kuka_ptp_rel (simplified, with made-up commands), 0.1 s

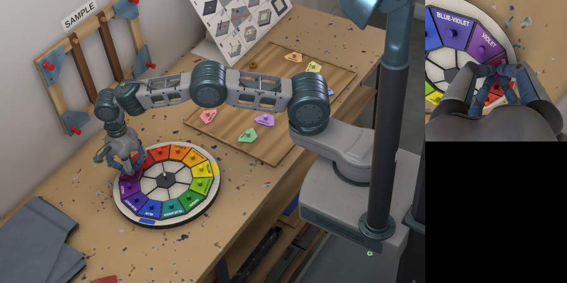R joints 1 -34 65 42 0 73 76, 676 292 57, 0 0 -100, 74 -68 0, 9, tips 0 -13 157, 14 0 157, 0 15 157, -14 0 157. Torso joints 578. Base. Camera -376 1017 1388, 48 -50 -72, -80 -58 -13

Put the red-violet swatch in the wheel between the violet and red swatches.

PTP_REL {A1 0.00, A2 -0.05, A3 0.18, A4 0.10, A5 0.00, A6 -0.28, A7 0.05}
GRIP(0.0)
